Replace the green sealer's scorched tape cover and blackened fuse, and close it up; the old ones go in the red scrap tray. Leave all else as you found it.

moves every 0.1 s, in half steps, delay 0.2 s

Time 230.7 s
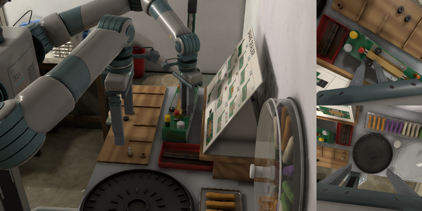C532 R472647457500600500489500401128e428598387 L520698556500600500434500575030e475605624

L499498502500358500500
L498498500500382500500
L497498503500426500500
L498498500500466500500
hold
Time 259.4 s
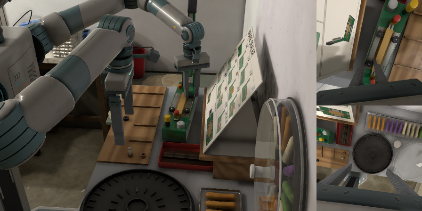C532 R472647457500600500489500401128e428598387 L526698582500600500406500466030e468609641

hold
hold
L498498500500500500484
hold
hold
hold
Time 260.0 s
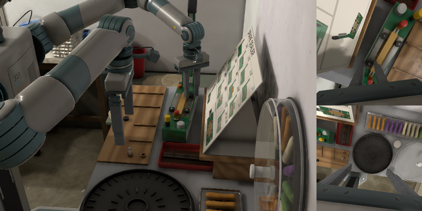C532 R472647457500600500489500401128e428598387 L527698583500600500408500461021e468608640

L496498499500508500491
L498498499500546500500
L498498500500590500500
L498498500500624500500
L498498500500638500500
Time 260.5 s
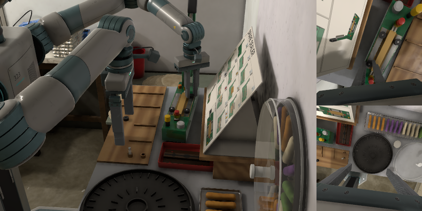C532 R472647457500600500489500401128e428598387 L527698583500600500402500481021e468609641

L498498500500642500500
L498498500500642502500e504514499
L498498500500642502500
L498498500500642502500
L498498500500644500500
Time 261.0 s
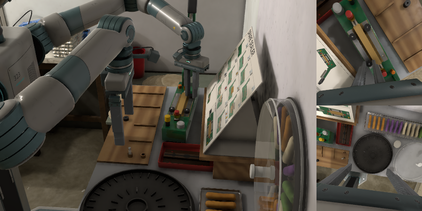C532 R472647457500600500489500401128e428598387 L527698583500600500431500573021e468613642

L498498500500644500500
L498498500500644500500e504516499
L498498500500644500500
L498498500500644500500
L498498500500644500500e505512497
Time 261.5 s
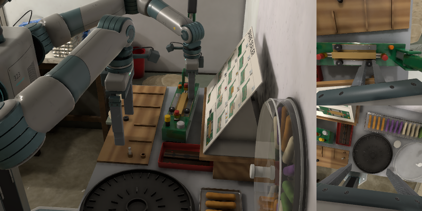C532 R472647457500600500489500401128e428598387 L527698583500600500527500596021e468616643

L498498500502642500500
L498496500502642500500
L498496500502642500500
L498496500500644500500
L498496500500644500500e505508495
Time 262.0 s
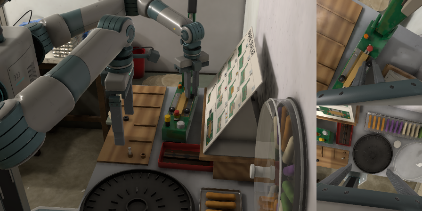C532 R472647457500600500489500401128e428598387 L527698583500600500596500527021e468619644

L498496500500644500500
L498496500500644500500
L498496499500644500500
L498496500500644500500e505508495
L498496500500644500500
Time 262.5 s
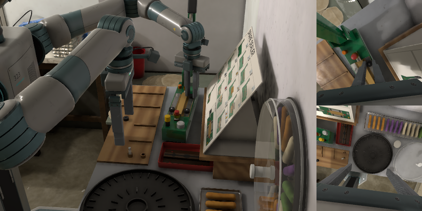C532 R472647457500600500489500401128e428598387 L527698583500600500573500431021e468621644

L498496500500644500500
L498496500502642500500
L498496500502642500500e505508495
L498496500500636500500
L498496500500598500500
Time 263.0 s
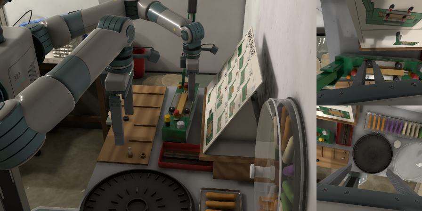C532 R472647457500600500489500401128e428598387 L527698583500600500479500402021e468623645

L498496500500554500500
hold
hold
hold
hold
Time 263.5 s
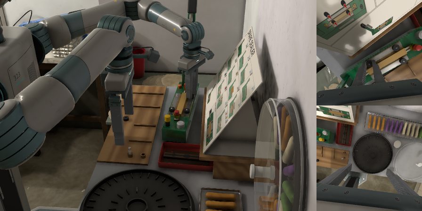C532 R472647457500600500489500401128e428598387 L527699583500600500440500420021e468624645

L498496500500500500510
L498496500500500500509
hold
hold
L498500499500476500500
L498500499500432500500
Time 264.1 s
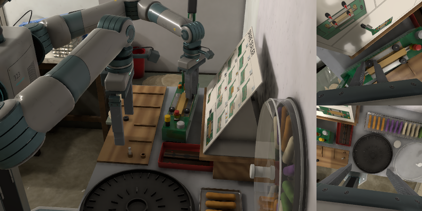C532 R472647457500600500489500401128e428598387 L527698583500600500440500420030e468623645

L498498499500392500500e501492496
L496498501500368500500
L498496500500360500500
L498498500500356500500
L498498500500356500500e506490490
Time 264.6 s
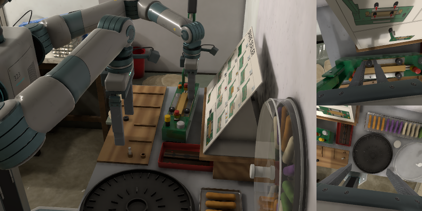C532 R472647457500600500489500401128e428598387 L526698583500600500505500400030e468622645

L498498499500356500500
L498498499500356500500
L496498499500356500500
L498498500500356500500e502490493
L498498500500356498500
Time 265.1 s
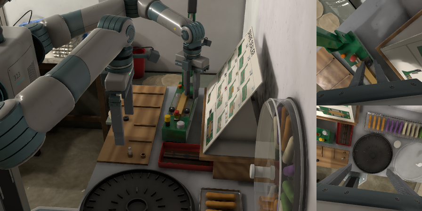C532 R472647457500600500489500401128e428598387 L526698582500600500588500453030e468620644

L498498500500356498500
L498498500500356498500
L498496500500356500500
L498498500500356500500e504488491
L498498500500356500500
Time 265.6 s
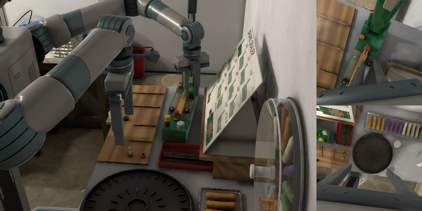C532 R472647457500600500489500401128e428598387 L527698583500600500586500552030e468618644

L498498500500356500500
L498496500500358498500
L498498500500358500500e502486491
L498498500500356500500
L498498500500356500500
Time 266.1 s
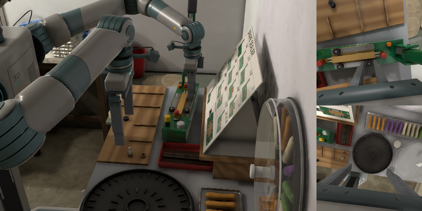C532 R472647457500600500489500401128e428598387 L527698583500600500500500600030e468616643

L498498499500356500500
L498498499500356500500
L496498501500356500500e503484489
L498498500500356500500
L498496500500356500500
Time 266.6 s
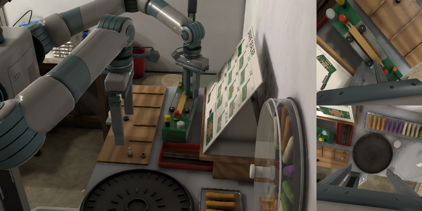C532 R472647457500600500489500401128e428598387 L527698583500600500414500551030e468613642

L498498499500358500500
L498498500502382500500
L498498500502426500500
L498498500500466500500
hold
